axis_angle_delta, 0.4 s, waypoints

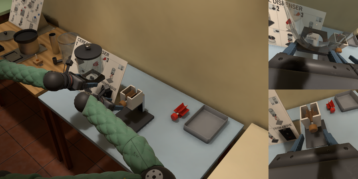R 663 -442 195, 72 -33 -62, -42 -91 0, 66. L 723 -283 256, 79 -35 -51, -41 -91 0, 90. Base. Camera -225 -850 1117, 72 25 -65, 31 -95 -2

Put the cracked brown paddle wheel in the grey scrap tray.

right position: 4.4 -2.0 -3.6; rotation: 0.25 0.05 0.97 0.1
left position: 0.0 0.1 0.1; rotation: -0.66 -0.75 -0.09 0.2; gripper: 7.4
base: 0.0 0.0 0.0
